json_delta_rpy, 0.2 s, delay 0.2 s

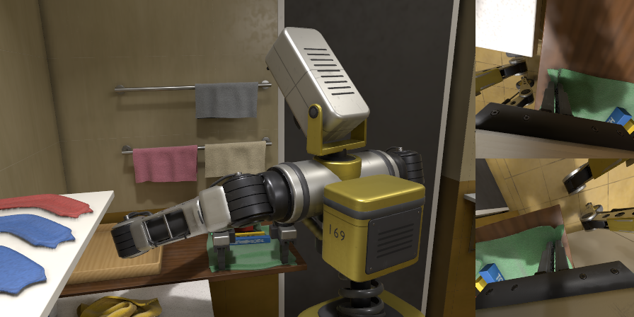R 299 -29 15, 0 1 -100, -96 29 0, 5. L 359 161 15, 0 0 -100, 95 -30 0, 5. Base. Camera -528 501 571, 89 -41 -23, -42 -91 -3

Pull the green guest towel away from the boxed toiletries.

{"right": {"grip": 0.06}, "left": {"grip": 0.06}}
